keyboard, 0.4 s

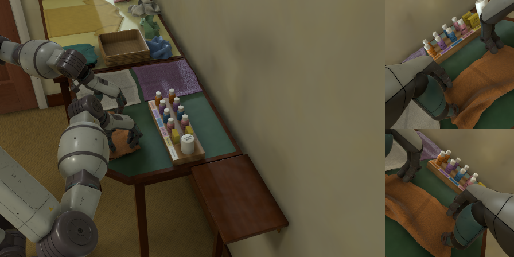R -221 1102 1097, -1 100 -1, 85 1 52, 44, tips 21 25 153, 30 91 155, 6 90 155. L -292 1104 1268, -5 100 -3, -96 -5 -26, 43, tips 21 -26 153, 30 -90 154, 6 -90 154. Base. Camera 1134, 2 68 73, 100 -3 0

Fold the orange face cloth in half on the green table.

R> f3 s1 x1 L> f5 x1
